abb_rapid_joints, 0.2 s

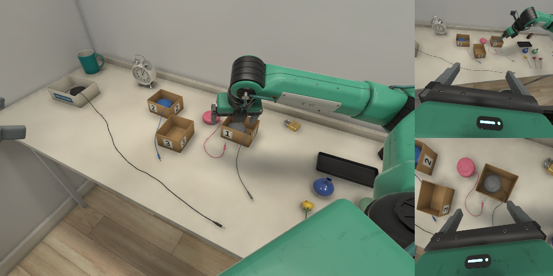R joints 63 66 -61 126 -119 94 79, 529 -346 912, 36 -15 -92, -43 -90 -2, 106. L joints 64 51 -38 120 -80 67 -7, 531 124 1116, 26 -81 -53, -94 -33 4, 110. Torso joints 559. Camera 125 -39 1352, 61 -33 -72, -48 -88 0
T_ROB_R: MoveAbsJ [63.4,66.3,-61.5,126.0,-118.9,94.2,79.4], vmax, fine, tool0;
T_ROB_R: g_MoveTo 106.3;
T_ROB_L: MoveAbsJ [64.0,50.6,-38.2,120.1,-80.3,67.5,-6.5], vmax, fine, tool0;
T_ROB_L: g_MoveTo 110.0;
Set_torso [559.3];

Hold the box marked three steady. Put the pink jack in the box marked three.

T_ROB_R: MoveAbsJ [62.6,65.6,-62.0,125.6,-120.1,94.2,81.0], vmax, fine, tool0;
T_ROB_R: g_MoveTo 86.8;
T_ROB_L: MoveAbsJ [64.2,47.0,-42.0,120.4,-87.4,65.8,-2.3], vmax, fine, tool0;
